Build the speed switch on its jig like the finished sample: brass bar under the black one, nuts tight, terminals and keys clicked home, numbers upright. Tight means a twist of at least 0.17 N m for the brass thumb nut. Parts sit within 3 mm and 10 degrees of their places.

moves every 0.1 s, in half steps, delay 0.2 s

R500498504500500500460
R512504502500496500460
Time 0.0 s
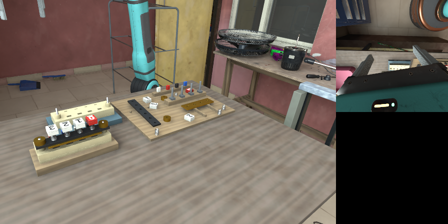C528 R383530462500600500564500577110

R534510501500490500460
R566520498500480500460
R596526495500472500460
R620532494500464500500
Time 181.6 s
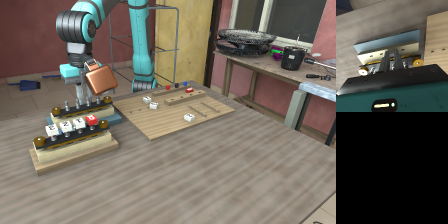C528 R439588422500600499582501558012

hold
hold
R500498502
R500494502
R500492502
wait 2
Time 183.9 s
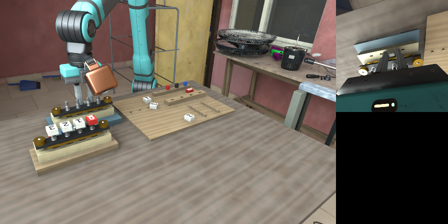C528 R439587422500600499582501558022

R566434558
R597448583
R611468597
R619482602
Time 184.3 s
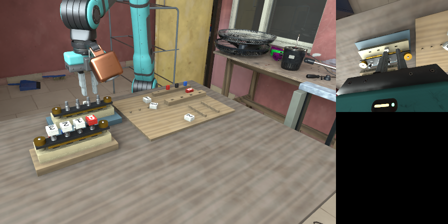C528 R444577427500600500582500558022

R619492604
R621498604
R621504604
R621510604
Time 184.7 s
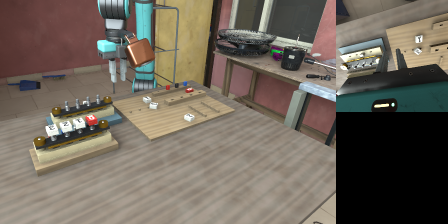C528 R464573444499600500582501558022

R621514604
R621520602
R619528600
R613536595
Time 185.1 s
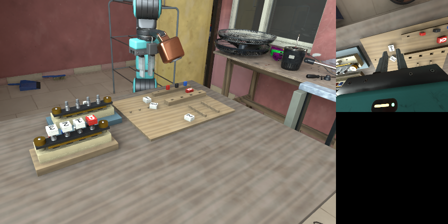C528 R486575462499600500582501558022

R601544587
R576554566
R551562544
R527558521
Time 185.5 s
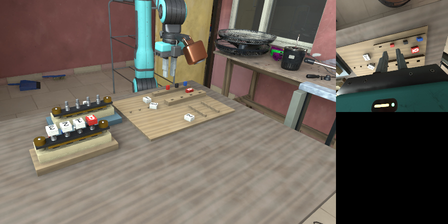C528 R506581479499600500582501558022

R510546510
R502526504
hold
hold
